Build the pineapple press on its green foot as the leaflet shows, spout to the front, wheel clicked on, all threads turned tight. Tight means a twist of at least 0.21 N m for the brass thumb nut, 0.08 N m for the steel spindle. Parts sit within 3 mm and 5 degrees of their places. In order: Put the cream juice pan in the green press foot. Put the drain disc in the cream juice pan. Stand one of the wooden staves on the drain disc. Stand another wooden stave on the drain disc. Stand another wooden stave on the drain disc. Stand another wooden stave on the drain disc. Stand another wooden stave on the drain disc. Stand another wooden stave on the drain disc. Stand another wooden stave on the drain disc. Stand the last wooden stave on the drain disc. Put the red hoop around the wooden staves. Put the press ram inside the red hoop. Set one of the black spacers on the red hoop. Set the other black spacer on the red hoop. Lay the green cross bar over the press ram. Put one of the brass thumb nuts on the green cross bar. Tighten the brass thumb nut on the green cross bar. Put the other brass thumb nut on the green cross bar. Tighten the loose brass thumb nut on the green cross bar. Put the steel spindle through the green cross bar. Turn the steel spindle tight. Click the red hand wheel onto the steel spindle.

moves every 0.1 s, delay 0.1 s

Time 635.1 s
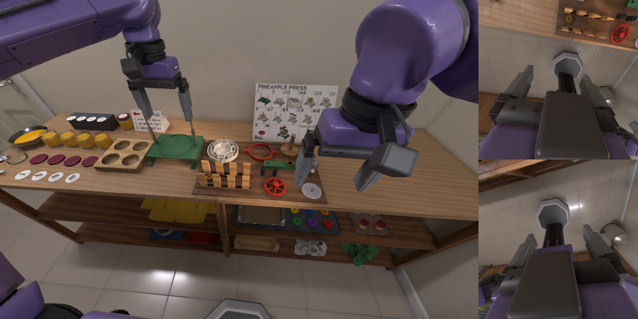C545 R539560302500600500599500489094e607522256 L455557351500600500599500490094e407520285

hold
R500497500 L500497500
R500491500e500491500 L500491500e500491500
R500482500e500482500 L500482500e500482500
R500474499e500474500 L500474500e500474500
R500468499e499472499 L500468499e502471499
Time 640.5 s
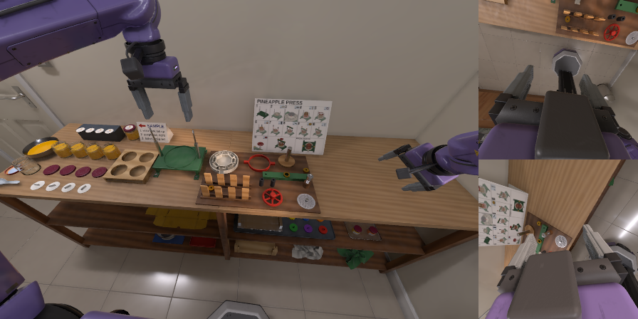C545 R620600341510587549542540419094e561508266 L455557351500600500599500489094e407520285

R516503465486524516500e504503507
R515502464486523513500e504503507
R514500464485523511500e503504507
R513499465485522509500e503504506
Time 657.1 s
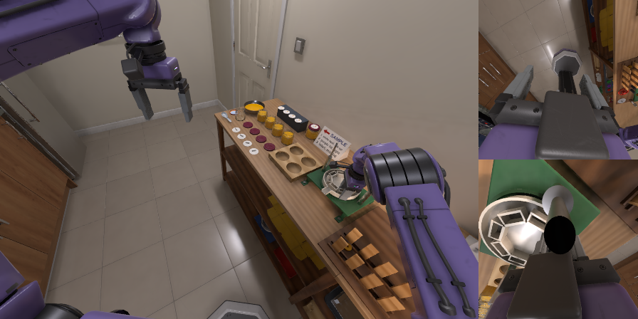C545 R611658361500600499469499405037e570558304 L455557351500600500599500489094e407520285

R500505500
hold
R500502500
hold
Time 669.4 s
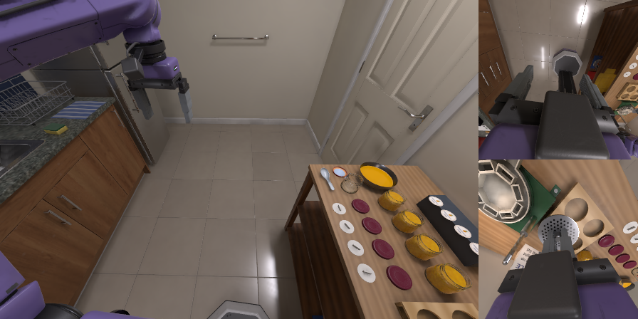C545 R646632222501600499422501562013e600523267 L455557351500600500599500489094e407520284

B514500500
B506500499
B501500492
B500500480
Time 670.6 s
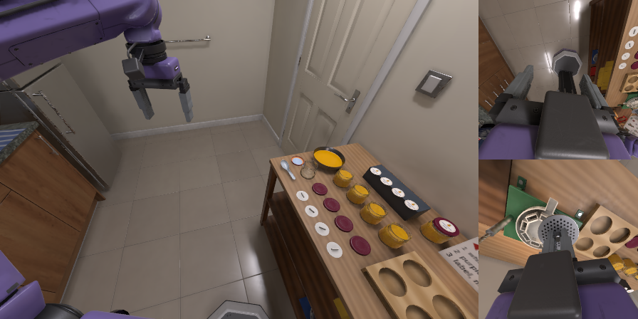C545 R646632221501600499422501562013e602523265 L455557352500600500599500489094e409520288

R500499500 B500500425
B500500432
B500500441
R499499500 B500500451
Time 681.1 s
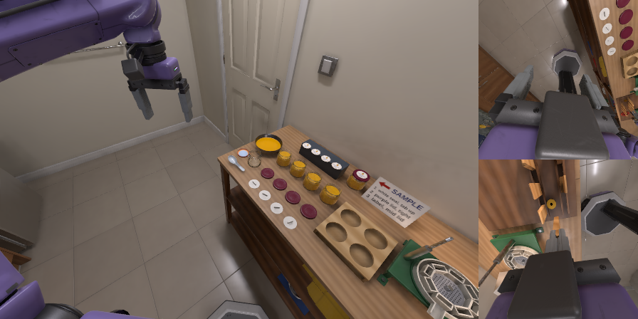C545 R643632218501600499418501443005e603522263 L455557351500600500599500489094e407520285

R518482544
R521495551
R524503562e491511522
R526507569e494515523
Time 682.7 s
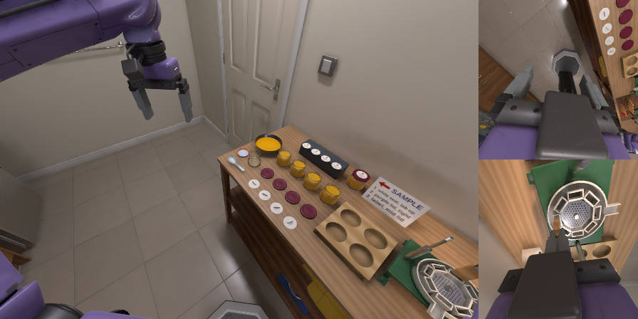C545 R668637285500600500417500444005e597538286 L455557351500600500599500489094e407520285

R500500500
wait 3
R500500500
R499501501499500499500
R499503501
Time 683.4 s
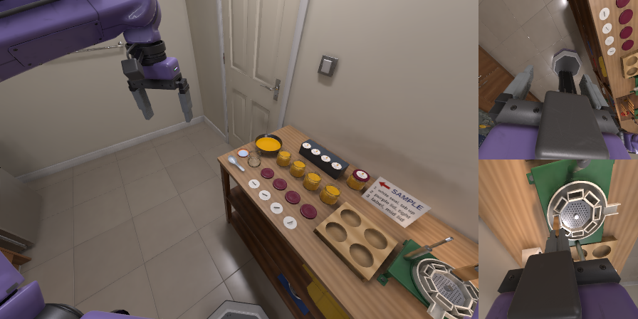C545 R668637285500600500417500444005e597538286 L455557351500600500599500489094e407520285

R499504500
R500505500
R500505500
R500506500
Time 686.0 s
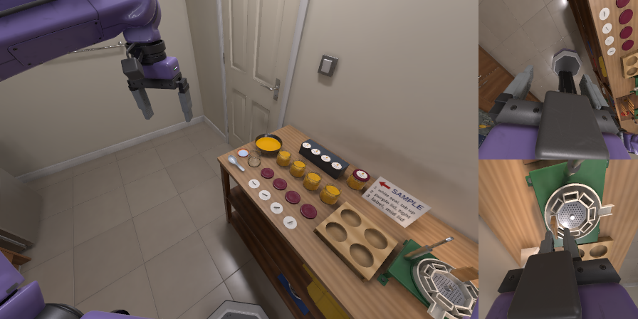C545 R665634282501600500417501444022e593535286 L455557351500600500599500489094e407520285

R466498446e487480490
R469499438e495483488
R475500434e503486485
R483503429499501501500e516489480
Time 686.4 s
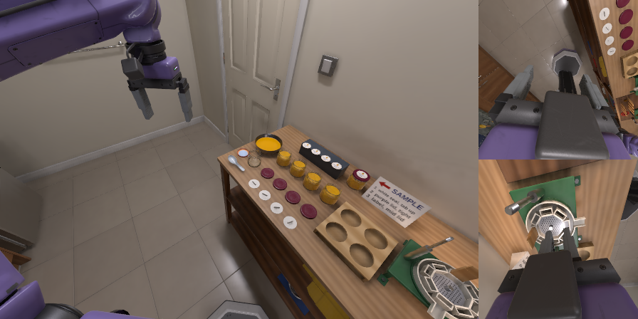C545 R654632264501600500417501444022e588527282 L455557351500600500599500489094e407520285

R490507426e527495475
R498513426500501501500e537501471
R504518429e543508468
R508524438
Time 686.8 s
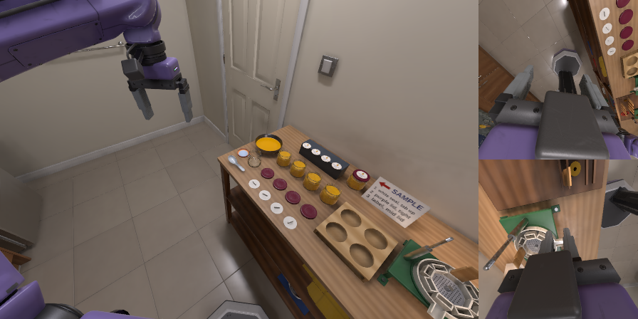C545 R650634239500600500417500444022e596524274 L455557351500600500599500489094e407520285

R510528449
R508528467
R505523482
R502514494
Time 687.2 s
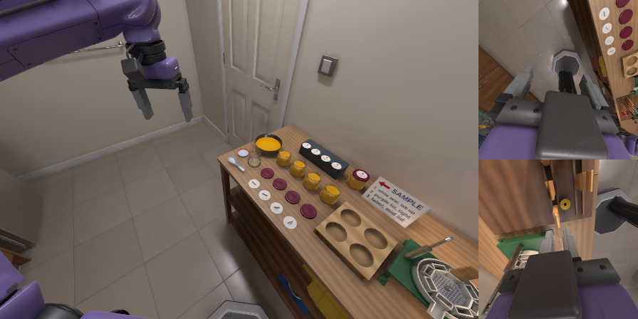C545 R652643221500600501417500445022e610529263 L455557351500600500599500489094e407520285

hold
hold
hold
hold
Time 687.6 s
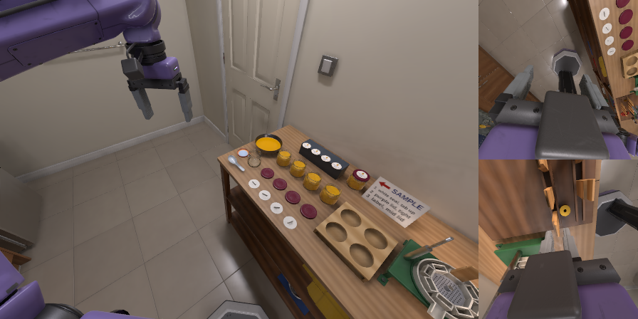C545 R653646219500600500417500444022e613531261 L455557351500600500599500489094e407520285

hold
R502509499
R503517499500499500500
R503524499
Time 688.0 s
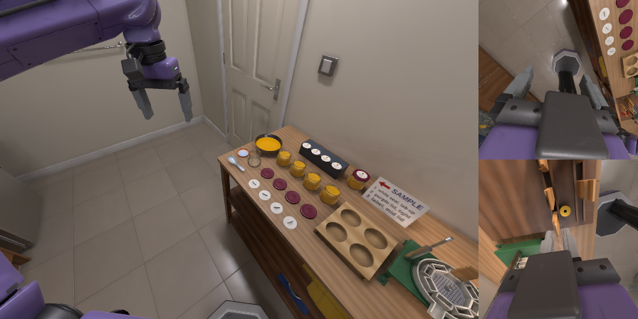C545 R653648219500600500417500444022e613531261 L455557351500600500599500489094e407520285

R502523499
R501516499
R500507500
hold
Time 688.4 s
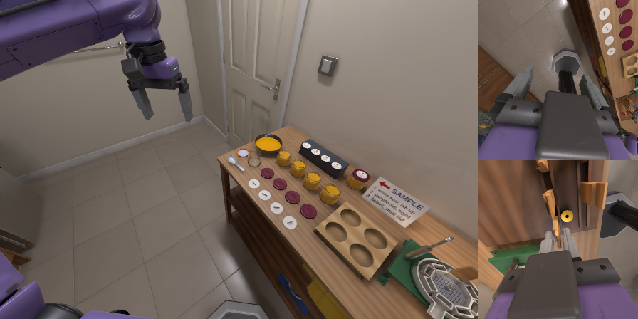C545 R654655219500600500417500444022e618535258 L455557351500600500599500489094e407520285

R499499500500500500478
hold
R500500500
hold
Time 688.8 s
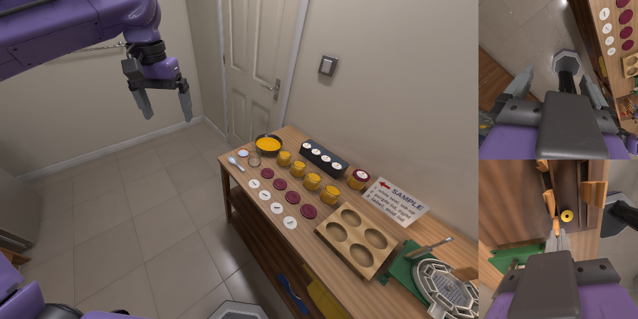C545 R654655219500600500417500444005e618535258 L455557351500600500599500489094e407520285

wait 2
R501492501
R501482502500499500500
R501466510500496500500
R501455519500493500500e471480523
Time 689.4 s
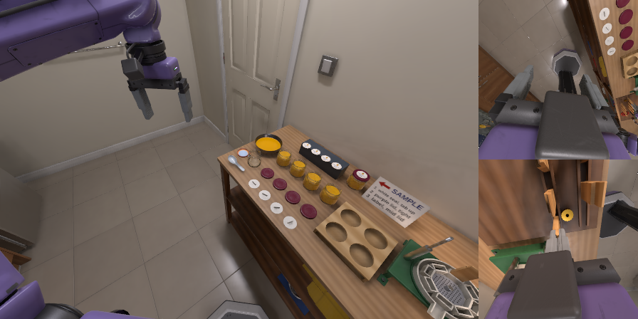C545 R654653219500600500417500444005e616534259 L455557351500600500599500489094e407520285

R502451534500488500500
R503454546500484500500
R504461559500480501500
R506465565500478501500
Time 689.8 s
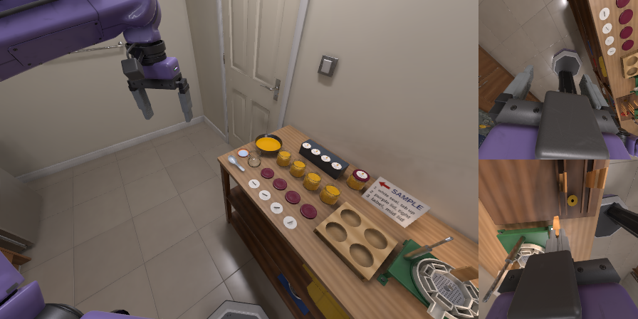C545 R655637229500600500425500434005e605526268 L455557351500600500599500489094e407520285

R506469569500477501500e463492522
R506471571500477500500e467495520
R506473572501476500500e472498517
R506475573501476500500
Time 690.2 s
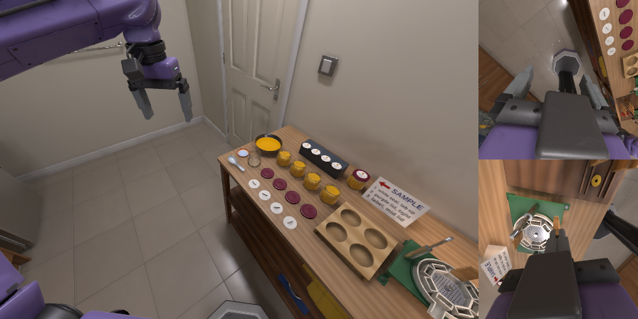C545 R657625252500600499445499416005e591523276 L455557351500600500599500489094e407520285

R506478571501477500500
R506481567501480500500
R505488557501484500500
R504497545501489500500e499508509
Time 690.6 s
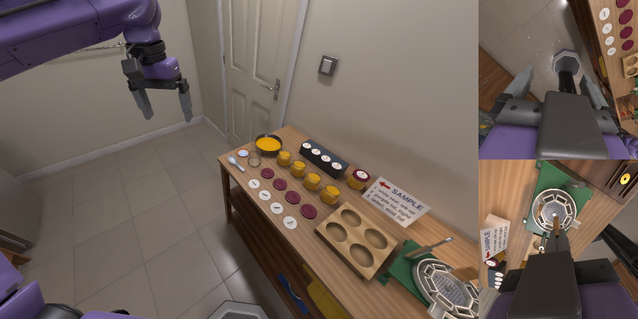C545 R659617277500600499471499404005e585523280 L455557351500600500599500489094e407520285

R503516530500493500500
R502534518500496500500
R501548508
R501552503
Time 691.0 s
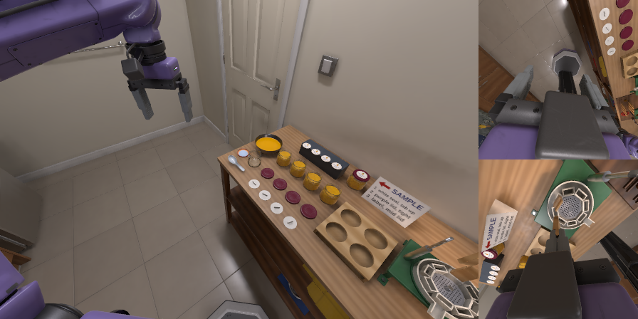C545 R660621290500600499481499402005e586527284 L455557351500600500599500489094e407520285

R500543500e514519508
R500530499e509515506
R499514499e504508504
R499505500
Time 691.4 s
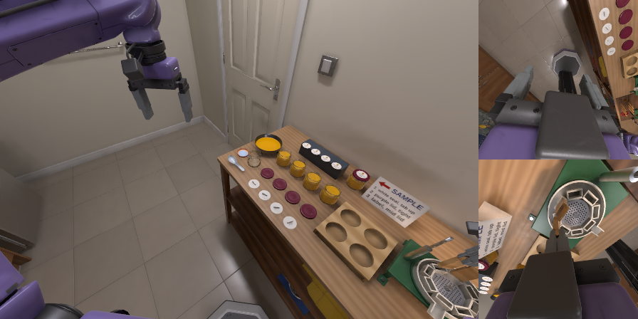C545 R660637291500600499482499402005e591534287 L455557351500600500599500489094e407520285

hold
hold
hold
hold
R500501499
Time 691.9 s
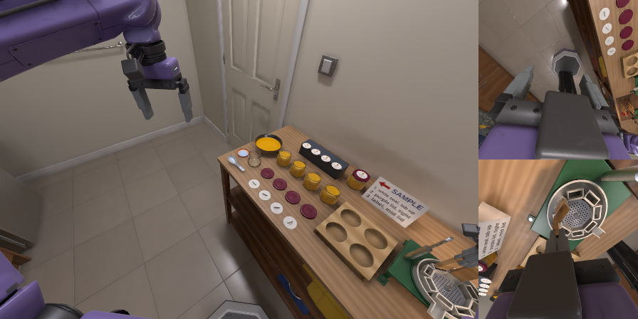C545 R660638291500600500482500402005e591534287 L455557351500600500599500489094e407520285

R499502499501500500500
R499504499
R500505499
R500506500
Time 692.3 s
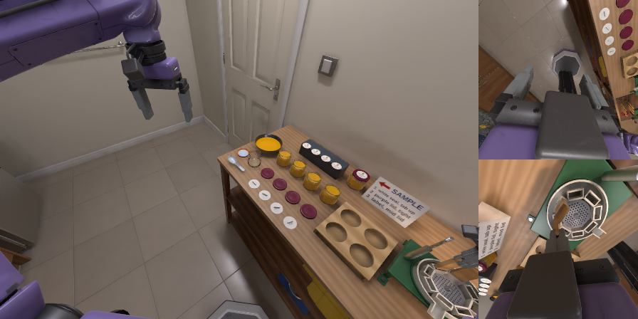C545 R660639290500600500482500402005e592534287 L455557351500600500599500489094e407520285

R500506500
R500507500
R500506500
R500506500
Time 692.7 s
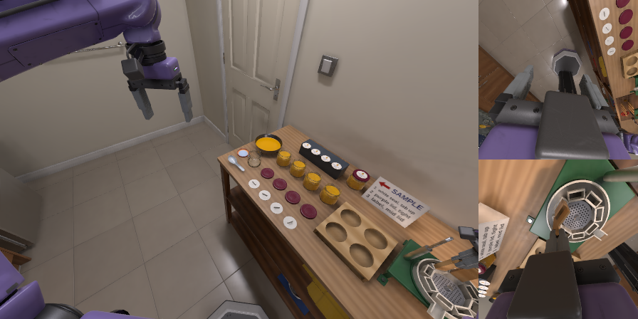C545 R660641290500600500482500402005e592535287 L455557351500600500599500489094e407520285

R500506500
R500507500
R500506500
R500504500
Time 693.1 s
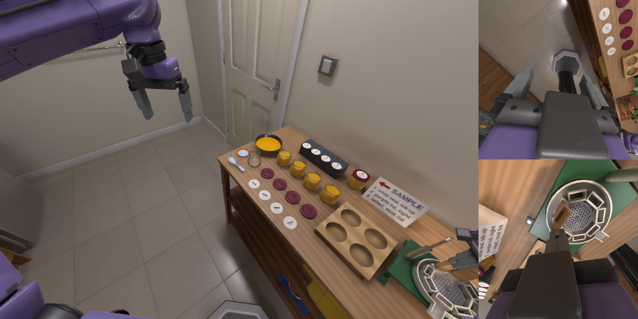C545 R660643290500600500482500402005e593537287 L455557351500600500599500489094e407520285

R499502500500500499511
hold
R500501500
hold
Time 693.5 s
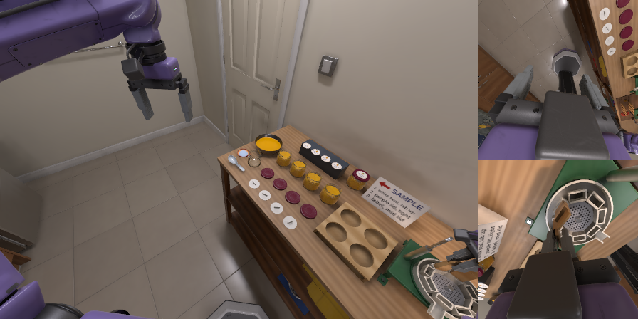C545 R660644290501600500482501402016e594537287 L455557351500600500599500489094e407520285

hold
hold
R500491499
R500481498500500500506
R499471494500501500500
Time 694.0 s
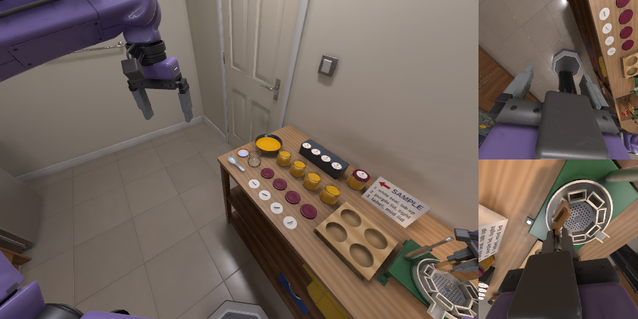C545 R660643290501600500482501402016e593537287 L455557351500600500599500489094e407520285

R498469487500503500500e489484494
R496476471500505500500e491484492
R494485455499508501500
R492494438499513501500
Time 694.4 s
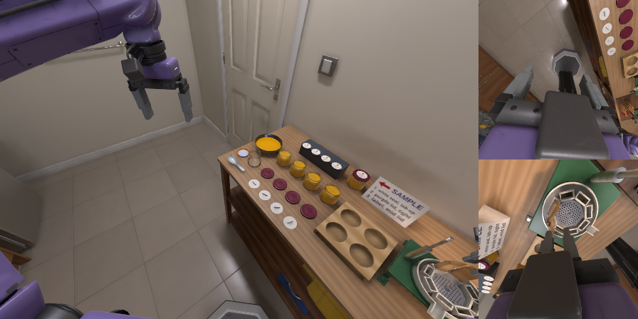C545 R659633284501600501478501402022e590531285 L455557351500600500599500489094e407520285

R491498427500518501500e507486482
R489500420500520500500e511488481
R489501418500521500500e515491480
R488502418499521500500e520494478
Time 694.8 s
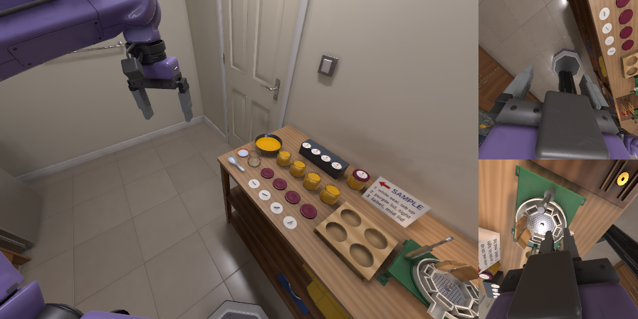C545 R655632256500600501456501410022e593525277 L455557351500600500599500489094e407520285

R489505419499521501500e525498476
R489509419499521501500e529501473
R489512419499520501500e533505470
R489513419499520500500e535508466
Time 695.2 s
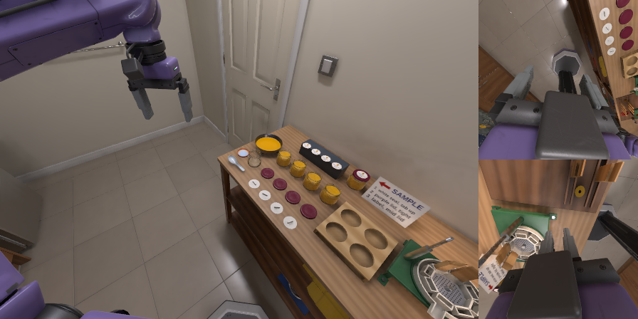C545 R652634231500600501437500422022e600524270 L455557351500600500599500489094e407520285

R489515420499520500500e536512464
R490519428499518500500e535516463
R492523440499514500500e532519465
R496523460499508500500e524517474
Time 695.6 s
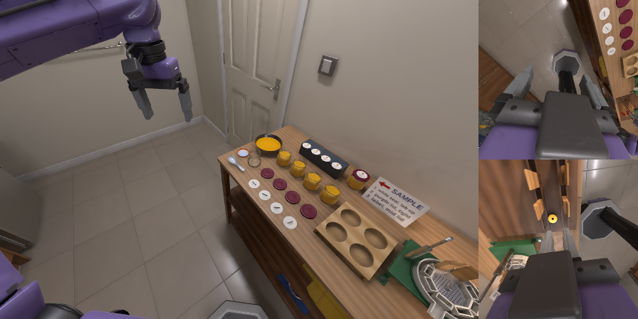C545 R648640205499600501421500439022e612527258 L455557351500600500599500489094e407520285

R498521478e516513483
R500513492e508508492
Re503504498
hold
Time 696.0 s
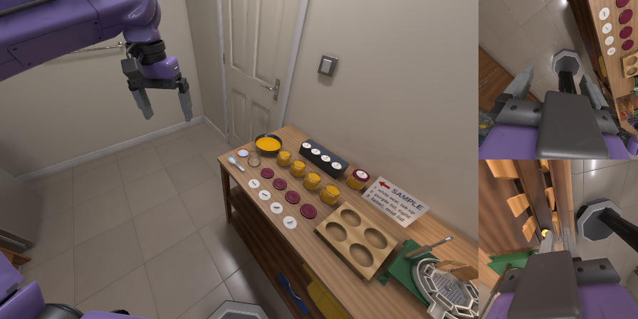C545 R647646197499600500418499443022e619532250 L455557351500600500599500489094e407520285

R500500500
hold
hold
R501502500500504499500
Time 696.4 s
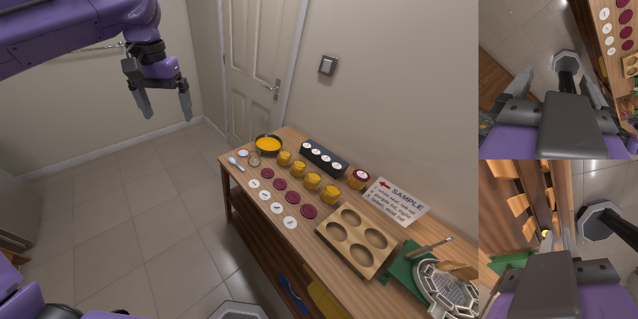C545 R647646197499600500418499443022e619533250 L455557351500600500599500489094e407520285

R502505500500507499500
R501513500
R501520500
R500522500
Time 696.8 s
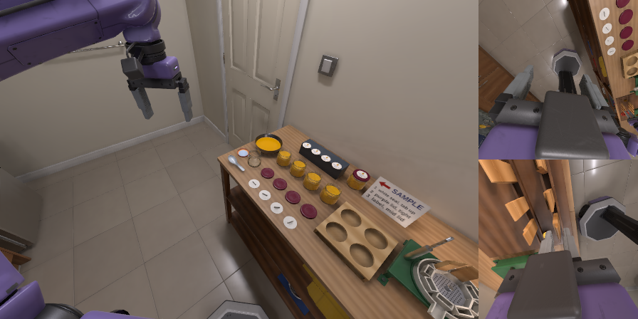C545 R648649196500600500415500448022e620534249 L455557351500600500599500489094e407520285

R500518500
R500511500
hold
hold
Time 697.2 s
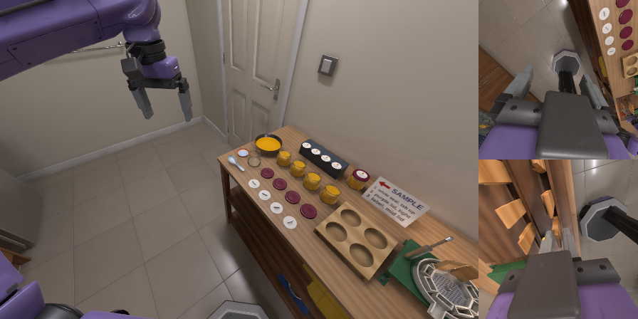C545 R648655197500600500415500448022e623537246 L455557351500600500599500489094e407520285

R500500500500500500478
hold
hold
hold
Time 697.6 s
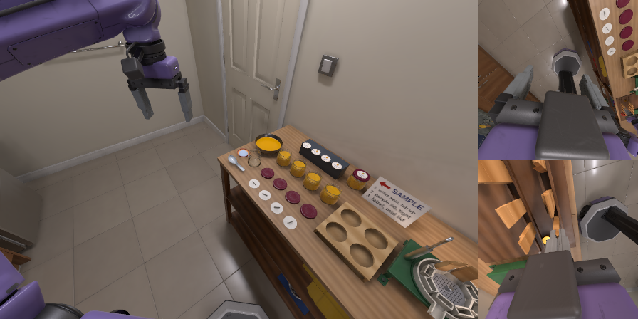C545 R648655197500600500415500448005e623537246 L455557351500600500599500489094e407520285

hold
hold
R500492501
R499482504500501500500
R499468517500504500500
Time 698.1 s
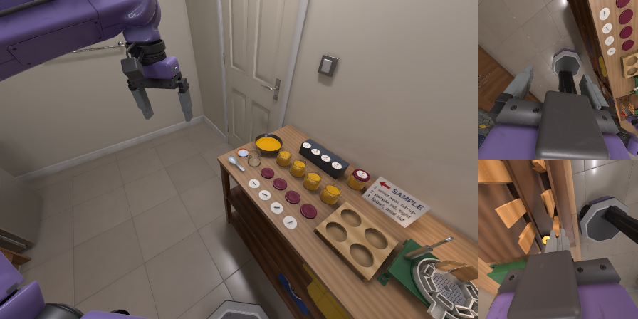C545 R648654197500600500415500448005e623537247 L455557351500600500599500489094e407520285

R497461532501508500500
R496462551501513500500
R495468564500516500500e458479548
R497472572500518500500e455485550
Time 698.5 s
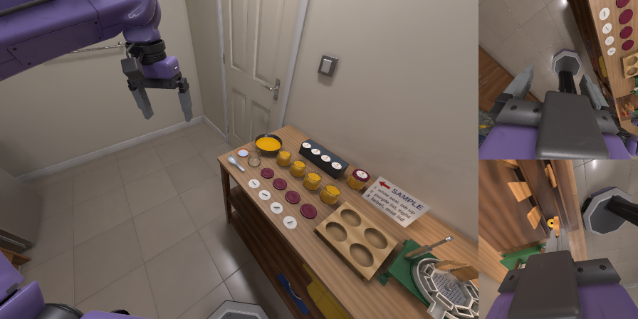C545 R647641209501600500409501457005e614529256 L455557351500600500599500489094e407520285

R500474573500518501500e453490547
R505476570501517501500e457494539
R509478565501516501500e463498531
R517477563501516500500e470501525
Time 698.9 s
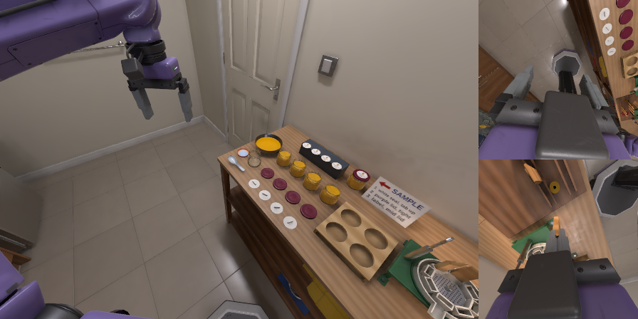C545 R648631236500600499402500480005e595524275 L455557351500600500599500489094e407520285

R524476564501516500500e477504520
R532475565501518500500e485507517
R536475563501519500500e495510513
R538478559501519500500
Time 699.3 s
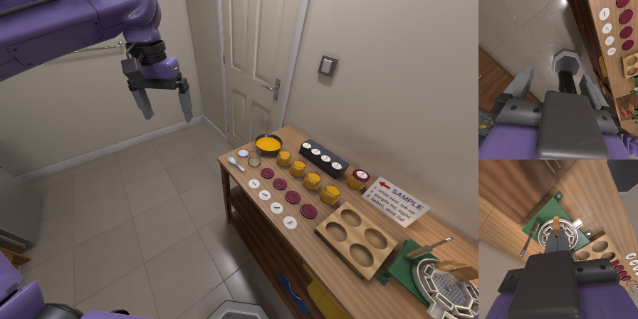C545 R656624255500600500400500498005e589526281 L455557351500600500599500489094e407520285

R537483553501517500500
R530500541500513500500
R522519530500508499500
R513539516
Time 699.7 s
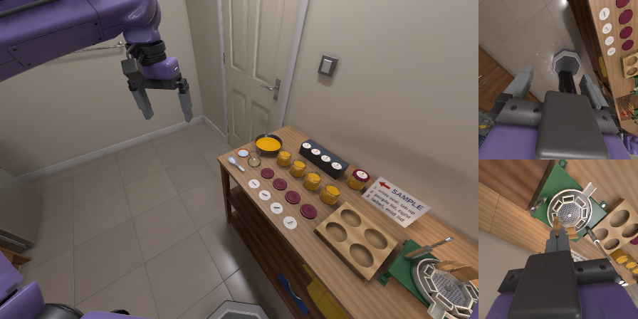C545 R667620273499600499401499516005e591530284 L455557351500600500599500489094e407520285

R506547507501502499500e517525507
R502542501
R500530499
R500516500
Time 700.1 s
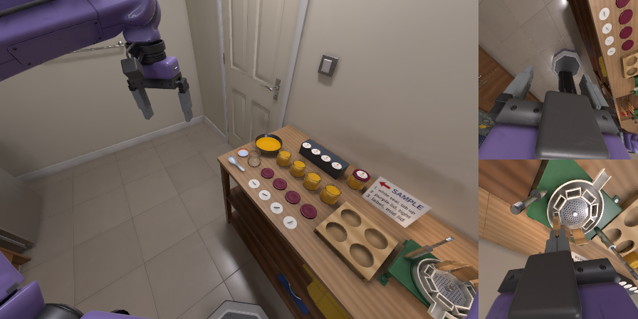C545 R669635276500600500402500519005e597539286 L455557351500600500599500489094e407520285

hold
hold
hold
hold
R500500499
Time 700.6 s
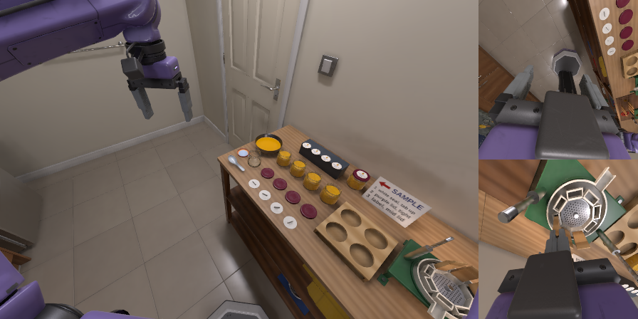C545 R670637276500600500402500519005e598540286 L455557351500600500599500489094e407520285

R500501499500499501500
R500502499
R500504500
R500506500
R500507500
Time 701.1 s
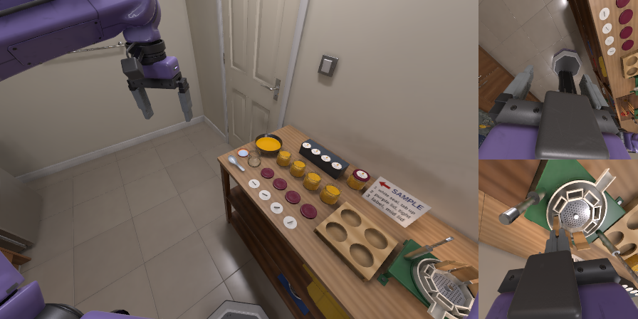C545 R670638276499600500402499518005e599540286 L455557351500600500599500489094e407520285

R500507499
R500507500
R500507500
R500507500
